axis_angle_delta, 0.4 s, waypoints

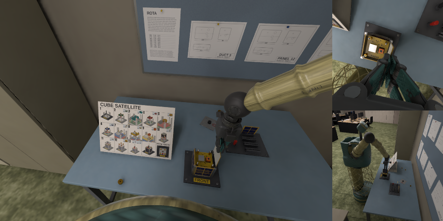R 525 -99 216, -4 -1 -100, 17 -99 0, 2. Base. Camera 130 24 749, 70 22 -68, 30 -95 0

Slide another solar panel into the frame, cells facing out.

position: 0.1 0.0 -1.1; rotation: -0.42 0.89 -0.17 0.8; gripper: 0.0
